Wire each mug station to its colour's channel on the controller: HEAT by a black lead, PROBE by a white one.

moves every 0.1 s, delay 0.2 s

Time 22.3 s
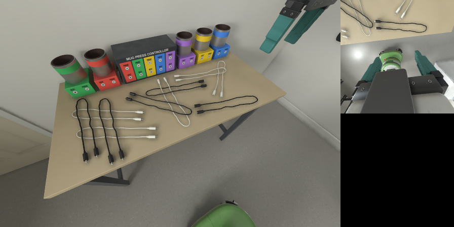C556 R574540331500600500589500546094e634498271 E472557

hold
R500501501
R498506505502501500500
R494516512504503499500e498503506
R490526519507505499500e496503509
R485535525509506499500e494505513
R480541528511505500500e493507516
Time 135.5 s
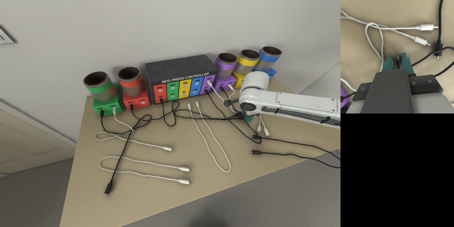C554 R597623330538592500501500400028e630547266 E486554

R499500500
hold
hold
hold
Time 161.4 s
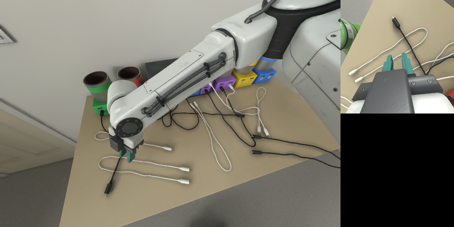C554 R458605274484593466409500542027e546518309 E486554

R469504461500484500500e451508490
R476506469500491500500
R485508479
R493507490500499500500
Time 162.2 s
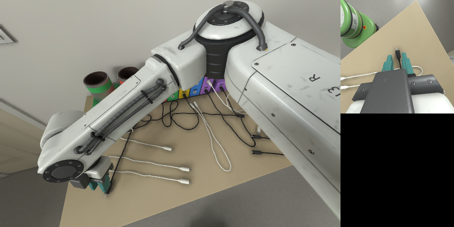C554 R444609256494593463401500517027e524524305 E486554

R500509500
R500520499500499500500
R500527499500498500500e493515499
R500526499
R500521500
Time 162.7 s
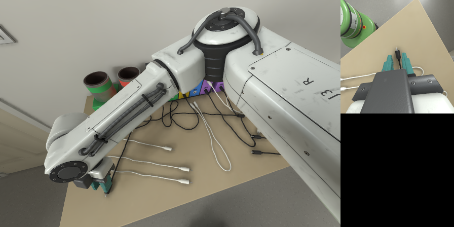C554 R444615256494593463401500516027e522528304 E486554

R500515500
R500508500
hold
hold
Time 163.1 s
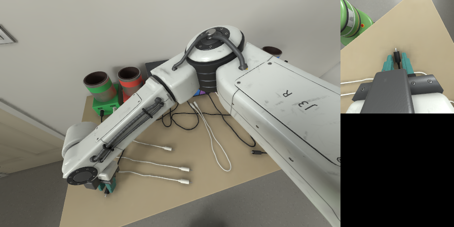C554 R444623256494593463401500515027e521533304 E486554

R500499500500500500474
hold
hold
hold
hold
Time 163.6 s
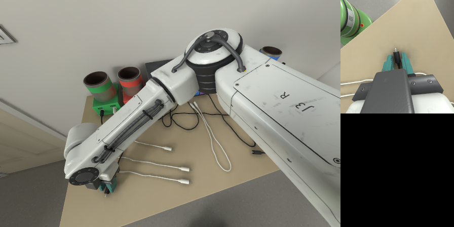C554 R444623256494593463401500515018e521533304 E486554

hold
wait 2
R501488501
R504477505500501500500e508483504
R512469516500505500500
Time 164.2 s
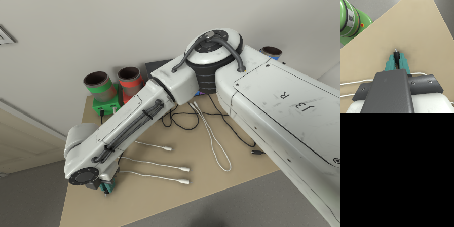C554 R444623256494593463401500515016e522532304 E486554

R521469526500511500500
R527477534500519500500e547478511
R529486537500525500500e549480508
R528493535500530500500e548482505
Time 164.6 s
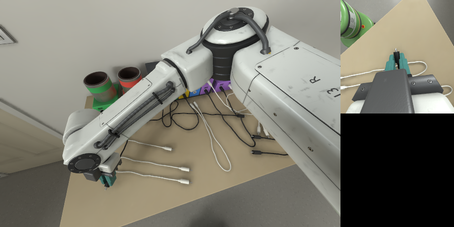C554 R450611264490593464403499526016e535522307 E486554

R526495532500532500500e544486502
R523497530500533500500e540487500
R522498529500533500500
R522498529500533500500
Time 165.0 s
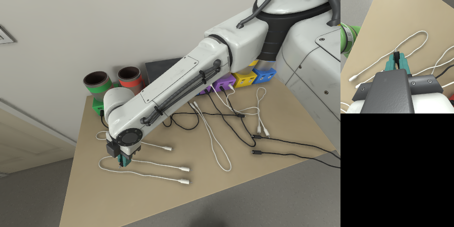C554 R461607278476593472423500564016e554515309 E486554

R523499529500533500500
R522499529500534500500
R522499528500534500500
R522500529500534500500e533514494
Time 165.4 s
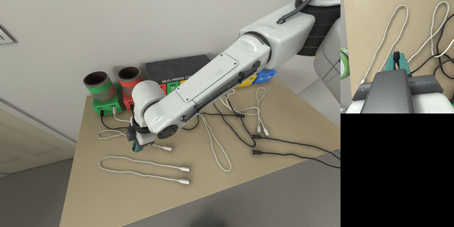C554 R471607290465593486462500592016e570516307 E486554

R523500529500534500500e530515493
R523500529500533500500e528516493
R522500529500533500500e526516494
R522501529500534500500e521517494
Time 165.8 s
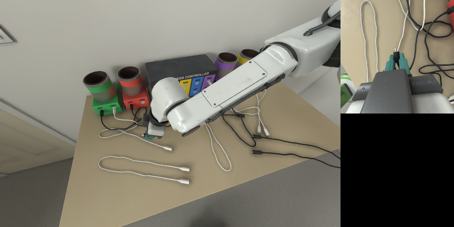C554 R482606303463593506515500599016e584521304 E486554

R523501529500534500500e518515494
R523501529500534500500e514515495
R523500529501534500500e510514496
R523501530501533500500e506513497
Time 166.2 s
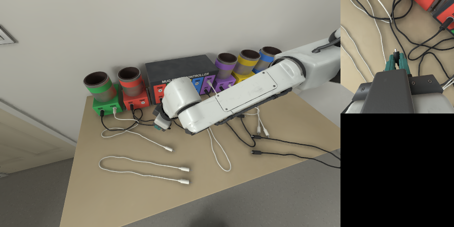C554 R490607314468593520555500584016e591528301 E486554

R524502532500533500500e506509497
R526504538500531500500
R527508544500527499500
R520510547500519499500
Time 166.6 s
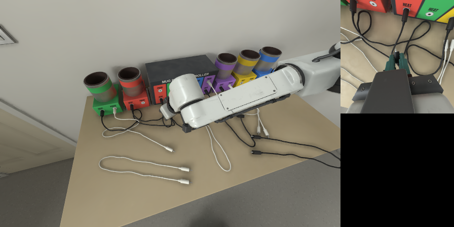C554 R500608327481593533587501549016e594533300 E486554

R510513546500512500500e490508504
R502513537e488506505
R499510526e490504504
R498505514501500500500
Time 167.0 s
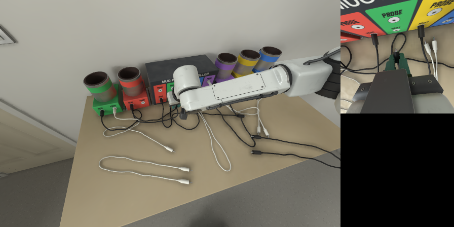C554 R507613346490593536597500525016e591536301 E486554

hold
hold
hold
R499499502
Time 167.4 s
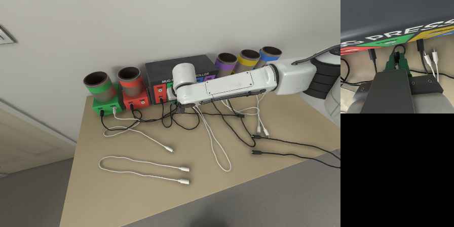C554 R507615351491593537597500525016e590537301 E486554

R498499505
R498499506
R498500505
R498500505
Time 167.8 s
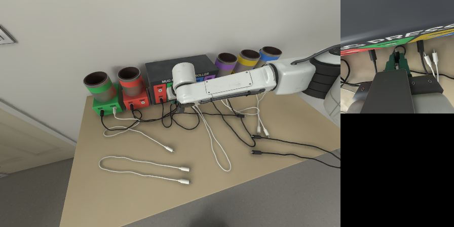C554 R506615353491593537597500525016e589537302 E486554

R498500505
R499499506
R498499507
R498499509
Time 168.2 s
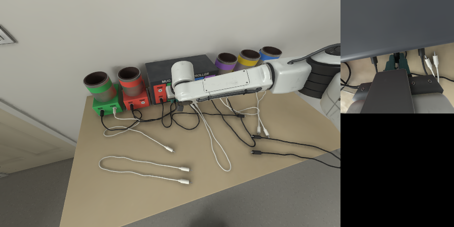C554 R505615354491593536597500525016e588537302 E486554

R497499511
R497499513
R497499514
hold
